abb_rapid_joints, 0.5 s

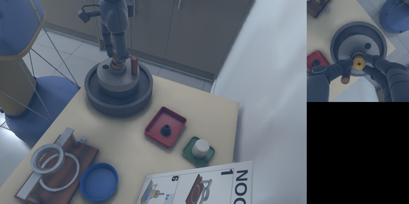R joints -21 133 31 120 -69 35 35, 608 -395 174, 0 0 -100, -37 93 0, 22, tips 0 -22 176, 15 22 178, -15 22 178. Torso joints 454. Camera 678 -870 577, 7 60 -80, 100 -2 8
MoveAbsJ [-21.2,133.4,31.1,120.3,-69.5,34.7,34.8], vmax, fine, tool0;
g_MoveTo 21.7;
Set_thumb [0.0,-22.0,176.3];
Set_index [15.2,22.0,177.8];
Set_middle [-15.2,22.4,178.3];
Set_torso [454.2];

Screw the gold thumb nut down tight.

MoveAbsJ [-23.3,131.3,34.9,120.3,-73.2,33.8,90.8], vmax, fine, tool0;
g_MoveTo 6.0;
Set_thumb [0.0,-13.0,173.3];
Set_index [15.2,15.2,175.9];
Set_middle [-15.2,14.2,175.2];
